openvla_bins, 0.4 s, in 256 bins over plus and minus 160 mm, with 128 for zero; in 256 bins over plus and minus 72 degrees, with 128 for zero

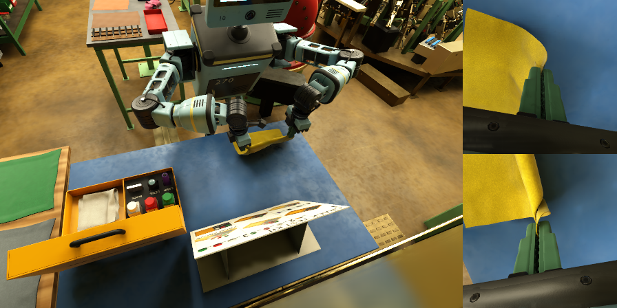R 44 -27 920, 12 52 85, 33 78 -53, 2. L 253 -85 966, -7 57 82, 32 79 -52, 2. Base. Camera 812, 6 -60 -80

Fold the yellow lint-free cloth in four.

134 142 119 125 129 128 12 134 142 118 125 129 127 2 128 128 128
